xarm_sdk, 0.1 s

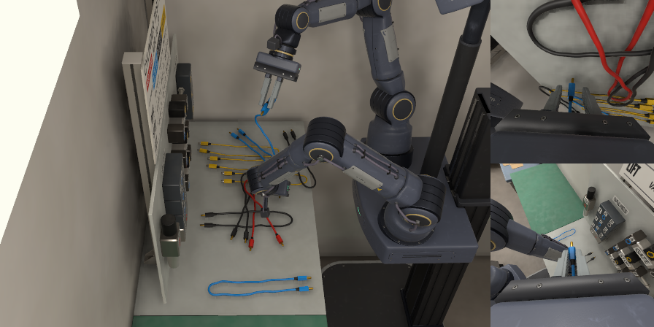R 471 30 467, 30 57 -77, 91 -40 6, 13. L 418 -51 38, -30 -53 -79, 94 -31 -15, 39. Base. Camera 554 1254 1466, -2 -71 -71, -100 2 0
right.set_servo_cartesian([470.8, 29.8, 466.9, 175.7, -39.8, 69.1])
right.set_gripper_position(103)
left.set_servo_cartesian([418.4, -51.5, 37.5, -169.5, 36.1, 78.3])
left.set_gripper_position(302)
base.move(0.0, 0.0, 0.0)

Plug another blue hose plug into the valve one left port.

right.set_servo_cartesian([470.8, 29.8, 467.0, 175.7, -39.8, 69.1])
right.set_gripper_position(0)
left.set_servo_cartesian([416.1, -56.6, 31.2, -169.7, 36.2, 78.2])
base.move(0.1, -0.2, 0.0)
